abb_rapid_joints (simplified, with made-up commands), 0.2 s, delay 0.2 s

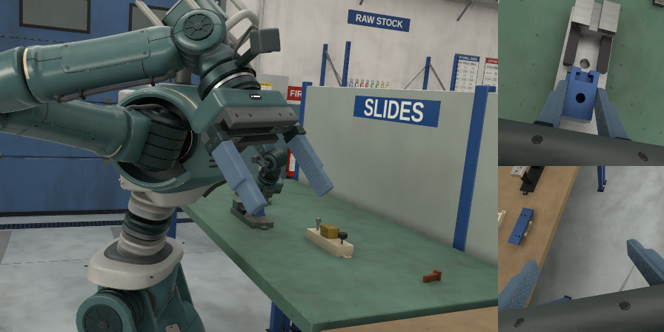R joints 73 125 -48 128 -93 72 44, 304 -534 351, 58 -36 -73, -55 -84 -3, 110. L joints 33 114 -75 127 -119 76 150, 151 571 72, -29 49 -82, 87 50 0, 34. Torso joints 440. Base. Camera 324 -1031 451, -13 98 -15, 99 14 7
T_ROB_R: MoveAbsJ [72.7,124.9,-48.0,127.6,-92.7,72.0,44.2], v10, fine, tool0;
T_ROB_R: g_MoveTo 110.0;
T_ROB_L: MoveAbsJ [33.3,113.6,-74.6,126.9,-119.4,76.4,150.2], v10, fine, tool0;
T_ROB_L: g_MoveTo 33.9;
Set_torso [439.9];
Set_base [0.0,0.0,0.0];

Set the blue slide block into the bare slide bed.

T_ROB_R: MoveAbsJ [72.7,124.9,-48.1,127.6,-92.8,72.0,44.2], v10, fine, tool0;
T_ROB_L: MoveAbsJ [32.8,112.7,-75.5,125.6,-120.6,75.2,150.4], v30, fine, tool0;
T_ROB_L: g_MoveTo 0.0;
